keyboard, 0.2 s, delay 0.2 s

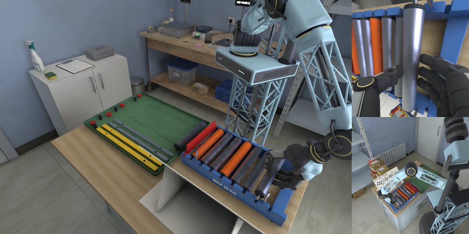R 370 622 487, -31 88 35, 69 46 -56, 29, tips 0 -26 175, 30 26 177, 0 26 177, -30 26 178. Base. Camera 715, 0 60 80, 100 0 0

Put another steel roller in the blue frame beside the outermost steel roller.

> d1 f9 w1 k1 j1 x15
